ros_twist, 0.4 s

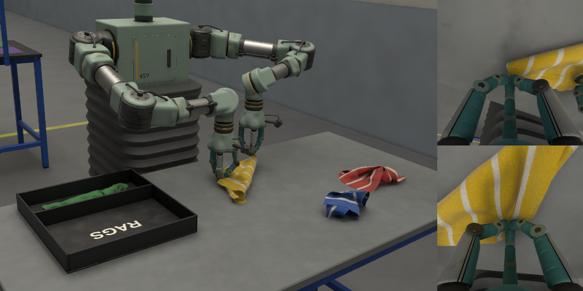R 419 59 17, 1 0 -100, -34 -94 0, 1, tips 0 -10 145, 6 2 146, -7 4 146. L 362 221 51, 0 0 -100, 85 -53 0, 0, tips 0 7 146, 6 -6 147, -6 -4 147. Base. Camera 1593 -843 655, -75 57 -34, 59 81 4

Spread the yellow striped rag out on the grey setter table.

right_twist: {linear: {x: 0.000, y: 0.003, z: 0.033}, angular: {x: 0.00, y: 0.02, z: 0.00}}
right_gripper: {position: 0.025}
right_thumb: {thumb_x: 0.000, thumb_y: 0.000, thumb_z: 0.000}
right_index: {index_x: 0.000, index_y: 0.000, index_z: 0.000}
right_middle: {middle_x: 0.000, middle_y: 0.000, middle_z: 0.000}
left_twist: {linear: {x: 0.000, y: 0.000, z: 0.000}, angular: {x: 0.00, y: 0.00, z: 0.00}}
left_gripper: {position: 0.033}
left_thumb: {thumb_x: 0.000, thumb_y: 0.000, thumb_z: 0.000}
left_index: {index_x: 0.000, index_y: 0.000, index_z: 0.000}
left_middle: {middle_x: 0.000, middle_y: 0.000, middle_z: 0.000}
cmd_vel: {linear: {x: 0.000, y: 0.000}, angular: {z: 0.000}}
